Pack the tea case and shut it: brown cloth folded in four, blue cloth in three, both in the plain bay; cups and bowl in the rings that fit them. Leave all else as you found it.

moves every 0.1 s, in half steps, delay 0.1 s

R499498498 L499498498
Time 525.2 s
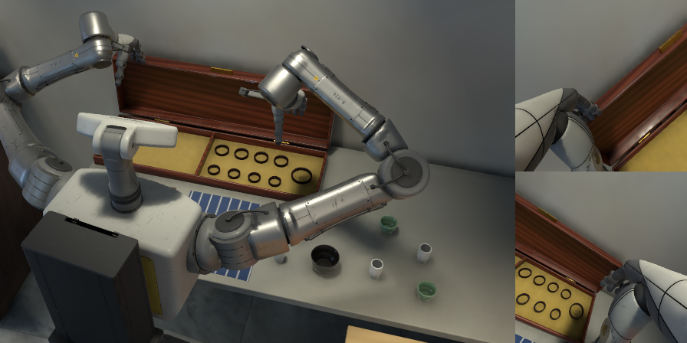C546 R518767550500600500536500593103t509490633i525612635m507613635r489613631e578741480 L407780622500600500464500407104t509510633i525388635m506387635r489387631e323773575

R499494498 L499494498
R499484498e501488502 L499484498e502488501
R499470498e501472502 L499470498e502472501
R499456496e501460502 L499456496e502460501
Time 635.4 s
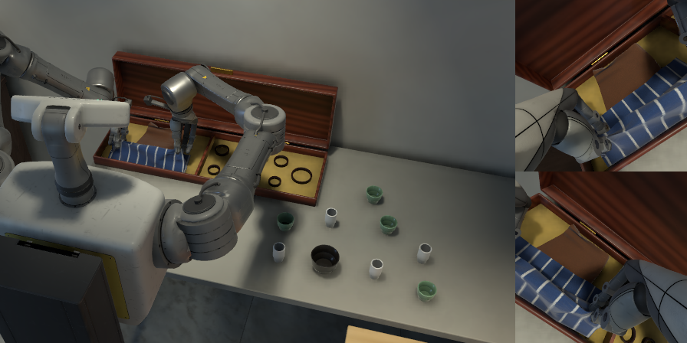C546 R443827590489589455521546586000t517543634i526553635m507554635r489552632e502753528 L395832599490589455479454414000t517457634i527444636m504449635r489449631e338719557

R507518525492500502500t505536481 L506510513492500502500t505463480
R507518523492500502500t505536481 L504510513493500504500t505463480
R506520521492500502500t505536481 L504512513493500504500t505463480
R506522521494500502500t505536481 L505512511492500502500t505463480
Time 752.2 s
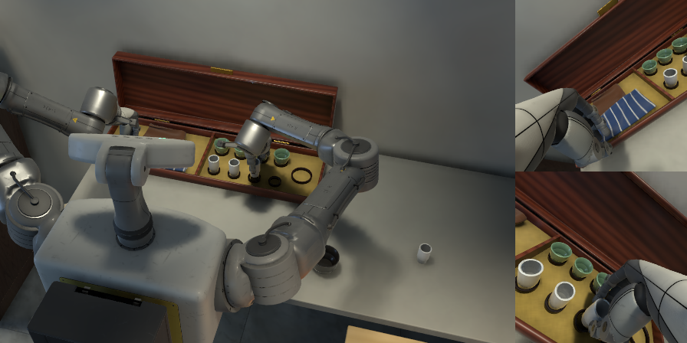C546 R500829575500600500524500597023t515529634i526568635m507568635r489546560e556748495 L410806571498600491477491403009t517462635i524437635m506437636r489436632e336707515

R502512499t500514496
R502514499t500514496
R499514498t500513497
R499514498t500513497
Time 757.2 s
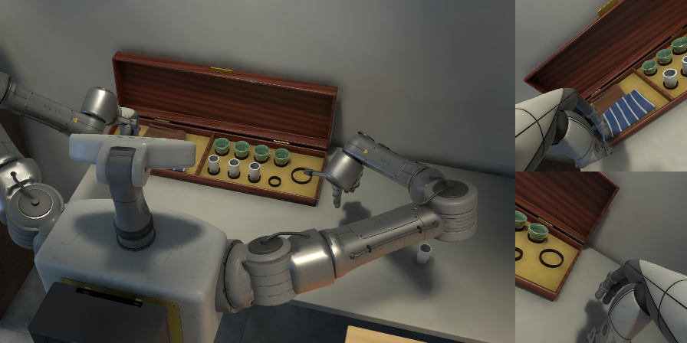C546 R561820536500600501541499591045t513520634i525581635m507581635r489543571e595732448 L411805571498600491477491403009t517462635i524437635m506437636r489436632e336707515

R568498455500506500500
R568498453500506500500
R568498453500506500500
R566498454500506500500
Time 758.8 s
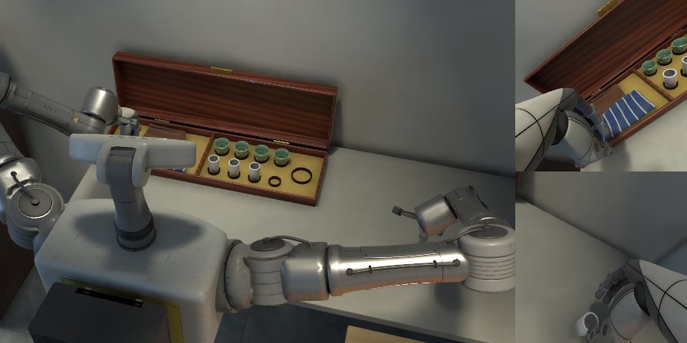C546 R613822503499600500555500584045t513520634i525581635m507581635r489543571e600720411 L411805571498600491477491403009t517462635i524437635m506437636r489436632e336707515

hold
hold
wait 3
R494498500
hold
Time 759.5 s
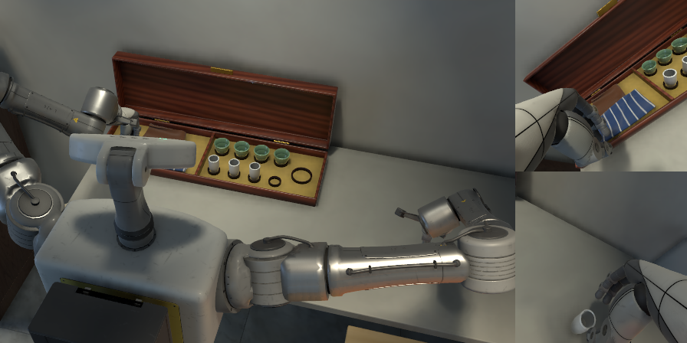C546 R614823502500600500555500584045t513520634i525581635m507581635r489543571e600720410 L411805571498600491477491403009t517462635i524437635m506437636r489436632e336707515

hold
hold
R497508497
R499518496
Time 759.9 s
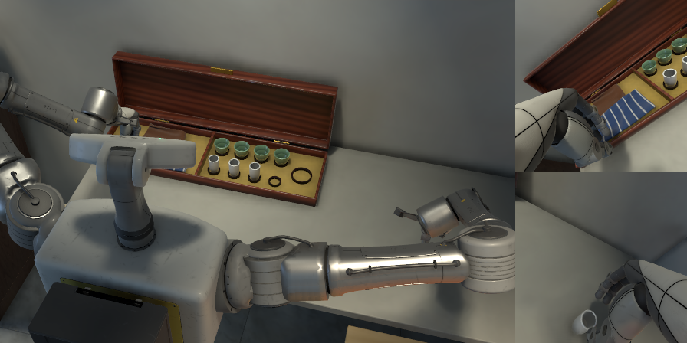C546 R614823502500600500555500584045t513520634i525581635m507581635r489543571e600720410 L411805571498600491477491403009t517462635i524437635m506437636r489436632e336707515

R499530498
R499536498
R499536498
R498532499
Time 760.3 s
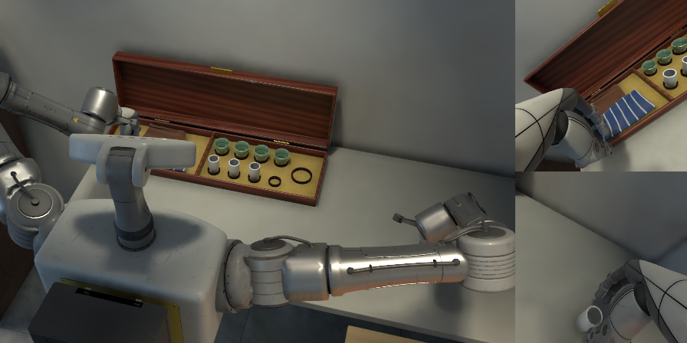C546 R614829502499600500555500584045t513520634i525581635m507581635r489543571e601723413 L411805571498600491477491403009t517462635i524437635m506437636r489436632e336707515

R498524499
R499516498
R498508499
hold
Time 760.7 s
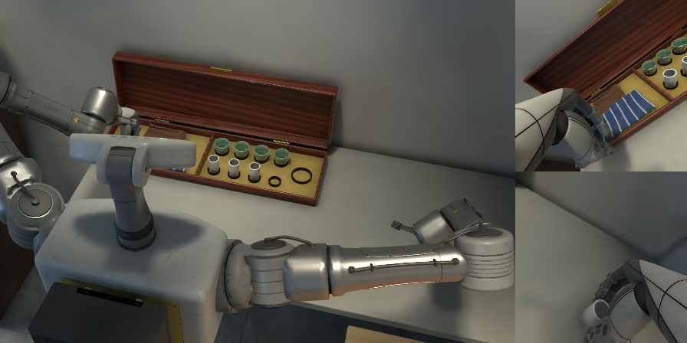C546 R614835502499600500555500584045t513520634i525581635m507581635r489543571e601727415 L411805571498600491477491403009t517462635i524437635m506437636r489436632e336707515

hold
hold
Rt501504500i500497500m500497500
Rt501506500i500495500m500495500
hold
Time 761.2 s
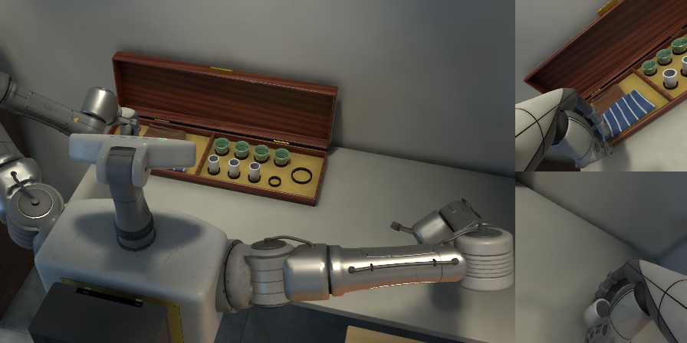C546 R614835502500600500555500584042t514521634i525580635m507580635r489543571e601727415 L411805571498600491477491403009t517462635i524437635m506437636r489436632e336707515

Rt501505500i500495500m500495500
Rt501505500i500495500m500495500
Ri500495500m500495500
Rt501505500i500495500m500495500
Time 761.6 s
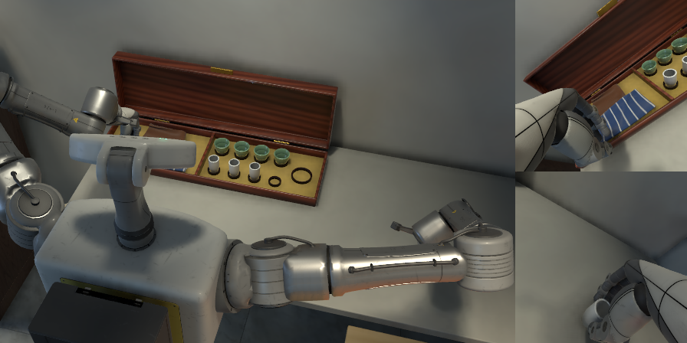C546 R614835502500600500555500584029t515528634i525573635m507573635r489543571e601727415 L411805571498600491477491403009t517462635i524437635m506437636r489436632e336707515

Rt501505500i500495500m500495500
Rt500500499i500495500m500501500
Rt500506498i500498499m500498499
Rt501512497i499496498m499496498r500500497
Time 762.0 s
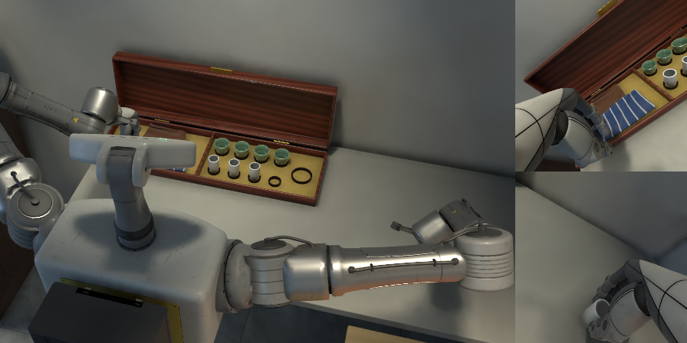C546 R614835502500600500555500584026t515528635i526570636m507571636r489543571e601727415 L411805571498600491477491403009t517462635i524437635m506437636r489436632e336707515

Rt501515497i499496498m499494498
Rt501510498m500495499r500500497
Rt500509498m500495498r500500497
Rt500509498r500500497
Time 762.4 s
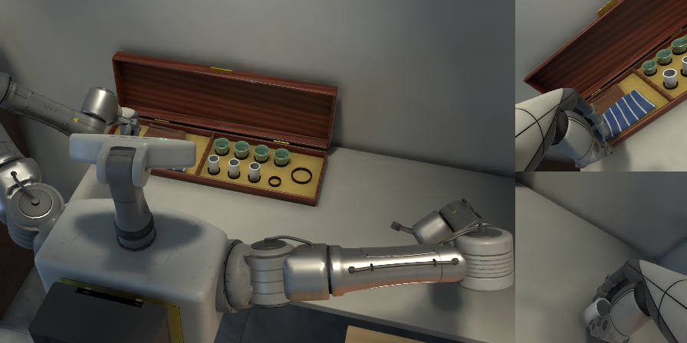C546 R614835502500600500555500584024t515531634i525571635m507571635r489544568e601727415 L411805571498600491477491403009t517462635i524437635m506437636r489436632e336707515

Rt500509498r500500497
Rt500509498r500501497
Rt500509498r500501497
Rt500509498r500501497
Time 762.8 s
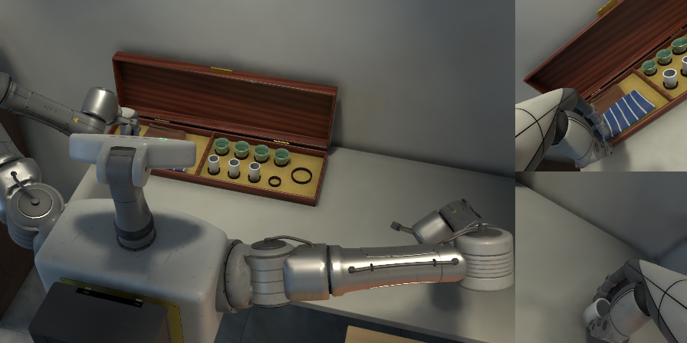C546 R614835502500600500555500584024t515530634i525570635m507571635r489544564e601727415 L411805571498600491477491403009t517462635i524437635m506437636r489436632e336707515

Rt500509498m500496499r500501497
Rt500509498
R498488499t500509498r500501499
R496474499t500509498r500501499
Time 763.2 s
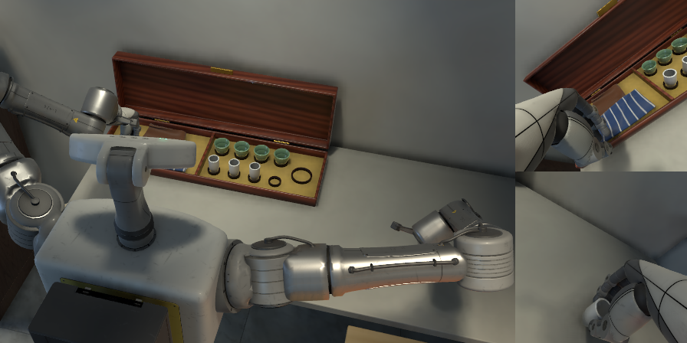C546 R614835502499600500555500584024t515530634i525570635m507571635r489545561e601727415 L411805571498600491477491403009t517462635i524437635m506437636r489436632e336707515

R494460502t500509498
R490450503t500509498
R480442510500498500500t500509498
R466440520500496500500t500509498
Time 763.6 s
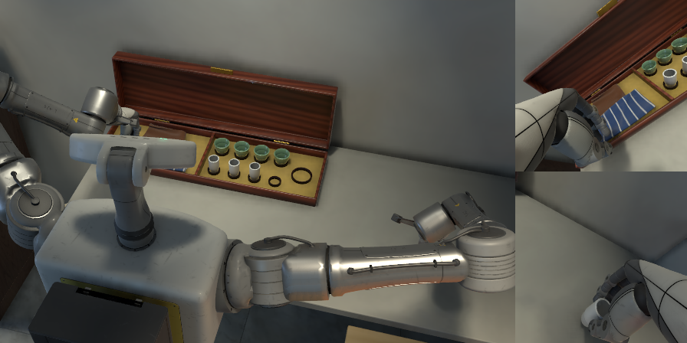C546 R612825503500600500554500584024t515530634i525570635m507571635r489546560e601722412 L411805571498600491477491403009t517462635i524437635m506437636r489436632e336707515

R456450527500494500500t500509498
R449468532500494500500t500509498e498494523
R447484534500494500500t500509498
R448492536500494500500t500509498
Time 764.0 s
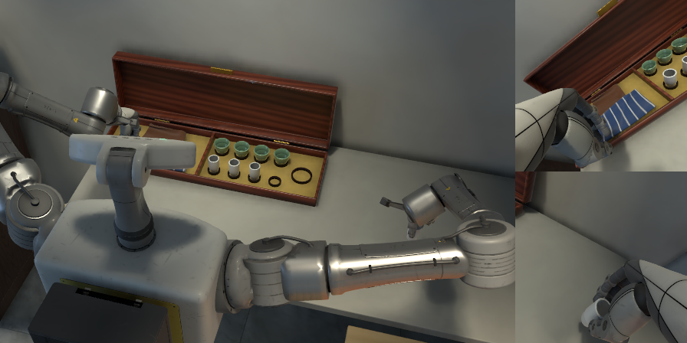C546 R604818509500600500551500586024t515530634i525570635m507571635r489546560e600720413 L411805571498600491477491403009t517462635i524437635m506437636r489436632e336707515

R449496534500494500500t499509498
R446498535500494500500t499509498
R444498535500494500500t499509498
R444498535500494500500t499509498
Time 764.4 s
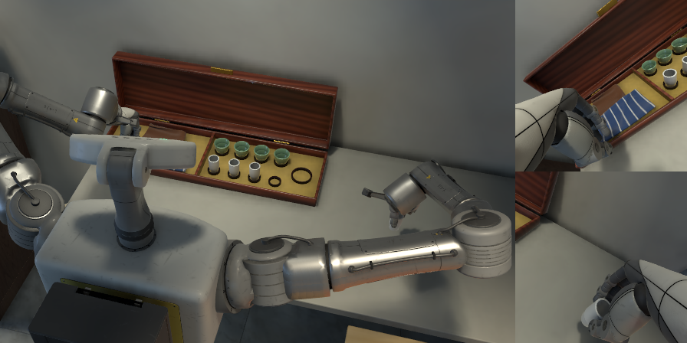C546 R592818518500600500547500588024t515530634i525570635m507571635r489546560e600723422 L411805571498600491477491403009t517462635i524437635m506437636r489436632e336707515

R442498538500494500500t499509498
R440498538500494500500t499509498
R440498538500494500500t499509498
R440498538502494499500t499509498
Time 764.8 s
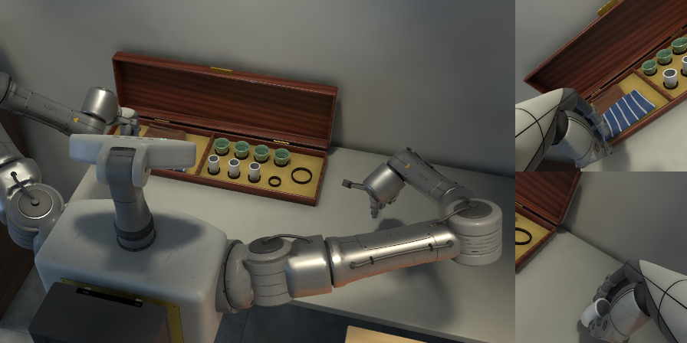C546 R579818526500600500543500590024t515530634i525570635m507571635r489546560e599726432 L411805571498600491477491403009t517462635i524437635m506437636r489436632e336707515

R440496538t499509498e488514558
R438496539500496500500t499509498e486512558
R437498541500494500500t499509498e483512561
R437500541500494500500t499509498m500495498e481516562
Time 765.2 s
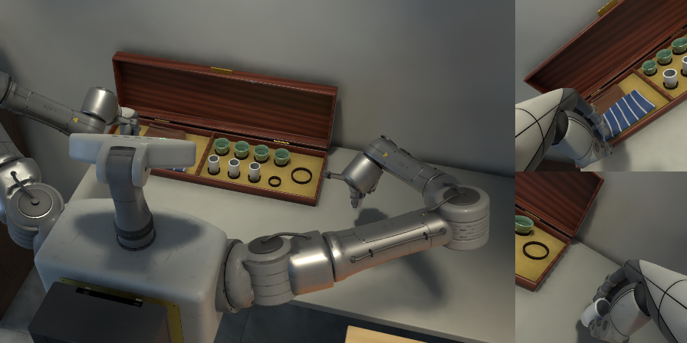C546 R568818534500600500540500591024t515530634i525570635m507571635r489546560e598728440 L411806571498600491477491403009t517462635i524437635m506437636r489436632e336707515

R439498541500494500500t499509498
R438498539500494500500t499509498
R438498539502494499500t499509498
R439496541502494499500t499509498
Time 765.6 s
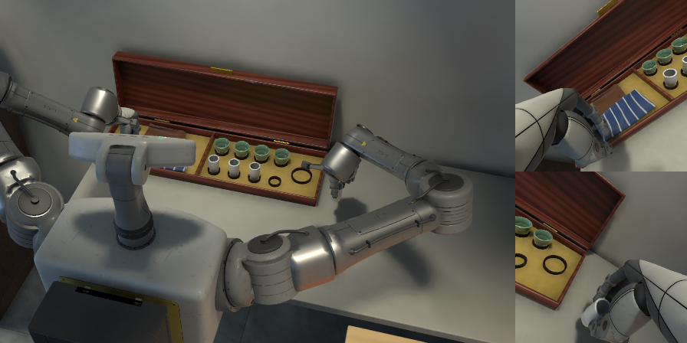C546 R553818544500600500536500593024t515530634i525570635m507571635r489546560e592732455 L411806571498600491477491403009t517462635i524437635m506437636r489436632e336707516

R439498541500494500500t499509498m500496499
R438498539500494500500t499510498
R440498538502494499500t499510498
R440498538502494499500t499509497
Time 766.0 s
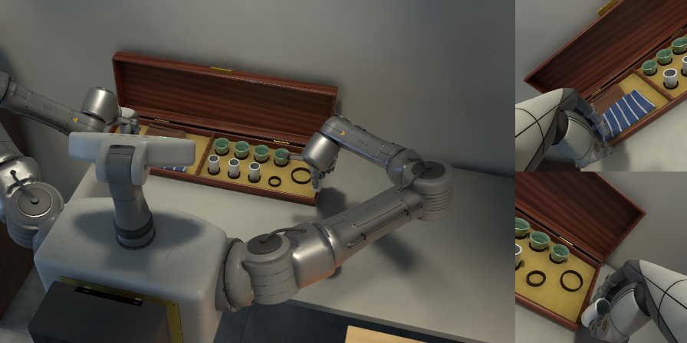C546 R541818553500600500532500595024t515530634i525570635m507571635r489546560e586735466 L411806571498600491477491403009t517462635i524437635m506437636r489436632e336707516

R442500538500494500500t498509497
R442500538500494500500t498509497
R444498537t498509498
R444498535502496499500t498509498
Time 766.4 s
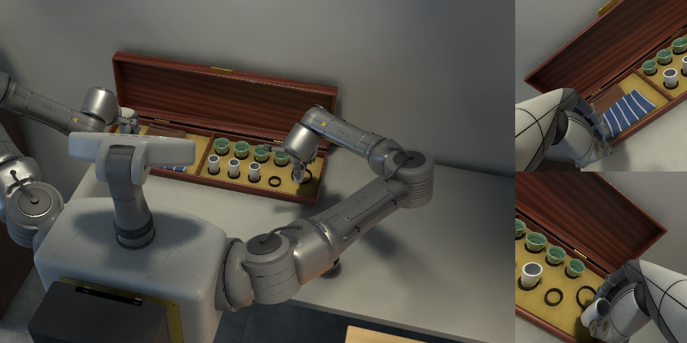C546 R530818561500600500528500596024t515530634i525570635m507571635r489546560e580737474 L411806571498600491477491403009t517462635i524437635m506437636r489436632e336707515

R444504535502494499500t498509498
R444516537502494499500t498509498
R453526531501494502500t498509498
R470532517t498510498m500495498
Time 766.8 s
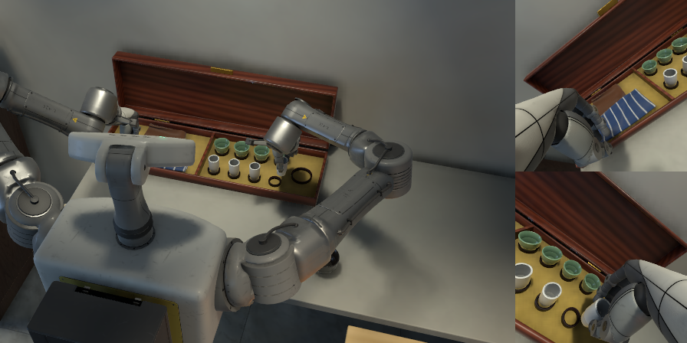C546 R518821569500600500525500597024t515530634i525570635m507571635r489546560e571740484 L410806571498600491477491403009t517462635i524437635m506437636r489436632e336707515

R487532506502498499500t498512497i499494499
R496528501t498512497m500494498
R499520498t498512497
Rt498512497
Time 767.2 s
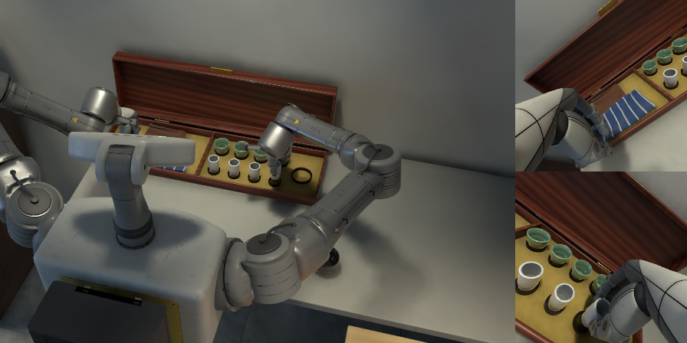C546 R515828571500600500523500597024t515530634i525570635m507570635r489546560e566745487 L411806571498600491477491403009t517462635i524437635m506437636r489436632e336707515

Rt498512497
Rt498512497
Rt498512497
Rt498512497
Rt498512497
R503498497t498512497
Rt498512497
R503498497t498512497
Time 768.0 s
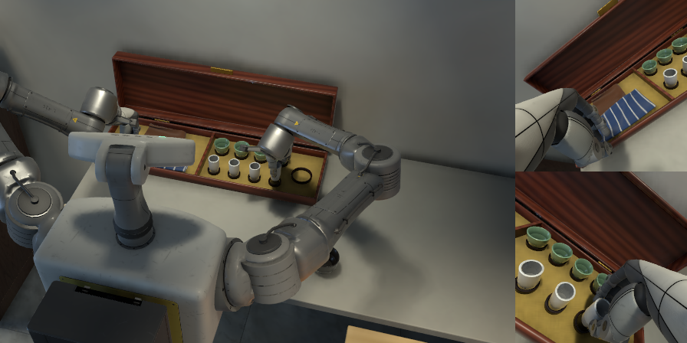C546 R515828571500600500523499597024t515530634i525570635m507570635r489546560e566745487 L410806571498600491477491403009t517462635i524437635m506437636r489436632e336707515

Rt498512497
Rt498512497
Rt498512497
R499502498t498512497i499494498
R499508498t498512497
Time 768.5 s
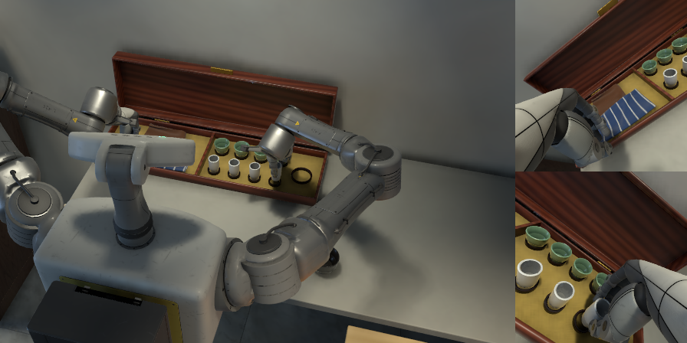C546 R515828571500600500523499597024t515530634i525570635m507570635r489546560e567746487 L410806571498600491477491403009t517462635i524437635m506437636r489436632e336707515

R499512498t498512497
R499516498t498512497
R499516496t498512497
R501514496t498512497
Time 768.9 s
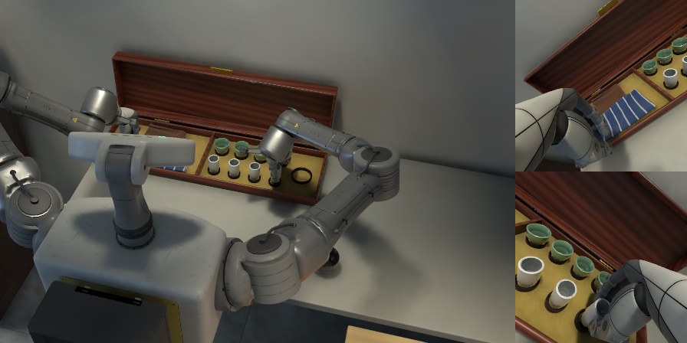C546 R515832571500600500523500597024t515530634i525570635m507570635r489546560e566748487 L410806571498600491477491403009t517462635i524437635m506437636r489436632e336707515

R501510498t498512497
R499506498t498512497
R499502498t498512497
Rt498513497
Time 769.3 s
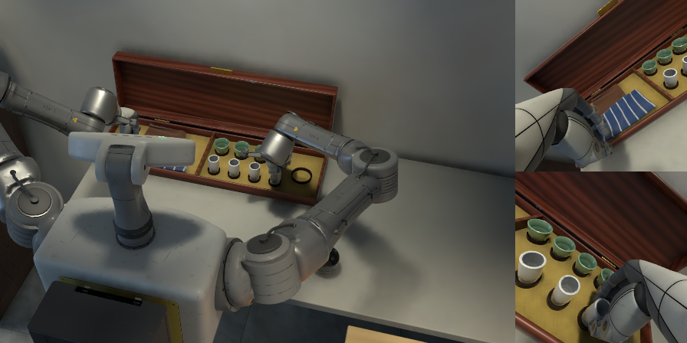C546 R515834571500600500523499597024t515530634i525570635m507570635r489546560e565749487 L410806571498600491477491403009t517462635i524437635m506437636r489436632e336707515

Rt498514497
Rt498514497
Rt498514496
Rt498514496
Rt498510497i499495499m500496498
Rt499503500i500498500m500498500
Rt500499500i500501500m500501500
hold
Ri500501500m500501500
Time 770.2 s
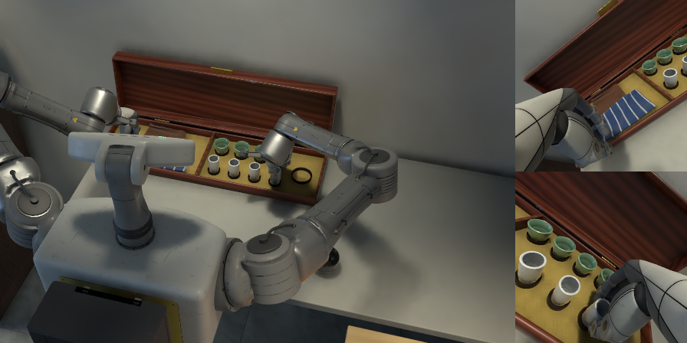C546 R515834571500600500523499597026t515529635i525571635m507571635r489546560e565749487 L410806571498600491477491403009t517462635i524437635m506437636r489436632e336707515

Rt500499500i500501500m500501500
Rt500497500i500503500m500503500
Rt499493500i500507500m500507500r500499503
Rt499492500i500509500m500509500r500498506
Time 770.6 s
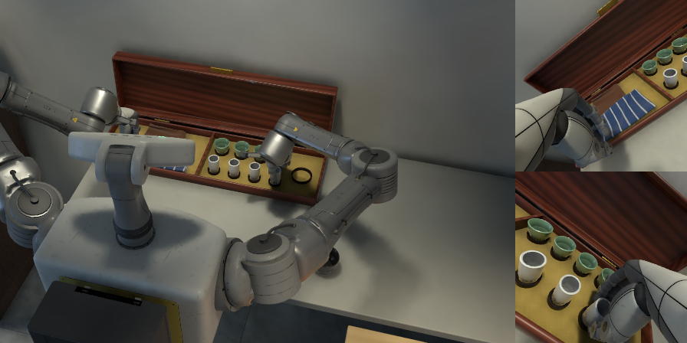C546 R515834571500600500523500597032t514526634i525574635m507575635r489546560e565749487 L410806571498600491477491403009t517462635i524437635m506437636r489436632e336707515

Rr500498508
Rr500498507
Rt500499500r500499505
Rr500500503
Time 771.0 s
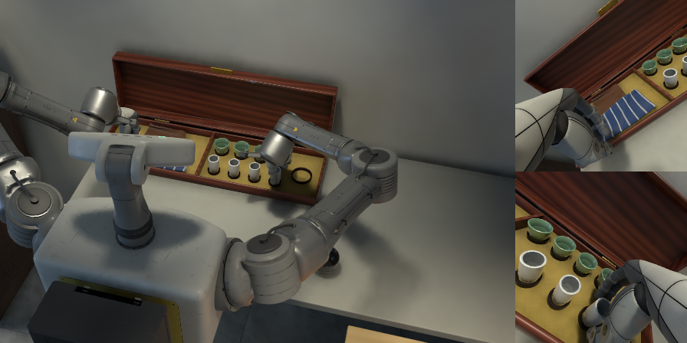C546 R515834571500600500523500597045t514520634i525581635m507581635r489543569e565749487 L410806571498600491477491403009t517462635i524437635m506437636r489436632e336707515

hold
R501496498r500500501
R501480498
R501464498
R501458496
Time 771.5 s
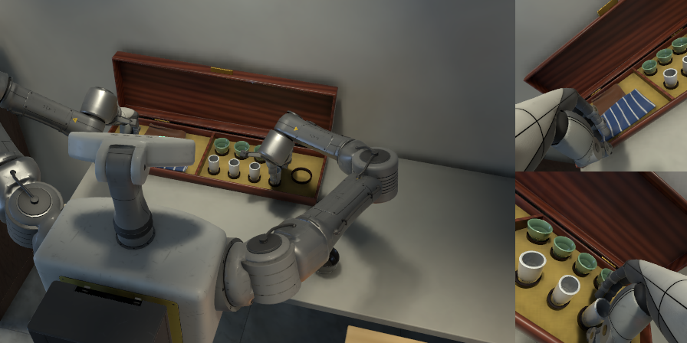C546 R515833571500600500523499597045t513520634i525581635m507581635r489543571e566748487 L410806571498600491477491403009t517462635i524437635m506437636r489436632e336707515

R502460491
R506462484500498500500
R510466476498496501500
R509478481
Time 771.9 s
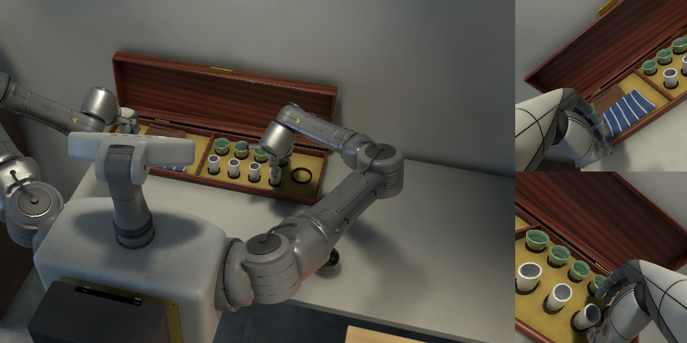C546 R515824570500600501523499597045t513520634i525581635m507581635r489543571e568743486 L410806571498600491477491403009t517462635i524437635m506437636r489436632e336707515

hold
hold
hold
hold
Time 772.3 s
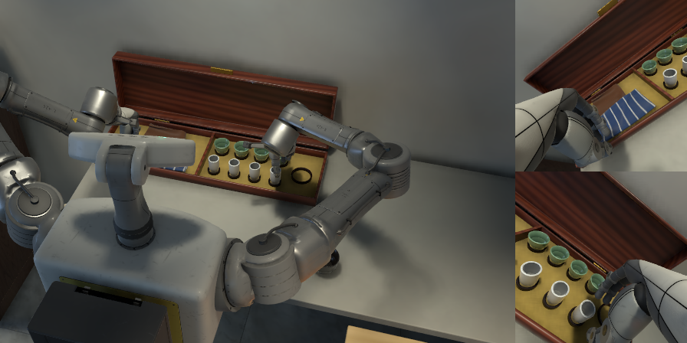C546 R517822567500600500521500598045t513520634i525581635m507581635r489543571e570741484 L411806571498600491477491403009t517462635i524437635m506437636r489436632e336707515

R506496484t500499500i500502500m500502500
R512492469500498500500t499495500i500506500m500505500
R518490455500494500500t499492500i500509500m500508500
R522488446501492502500t498490500i500511500m500510500
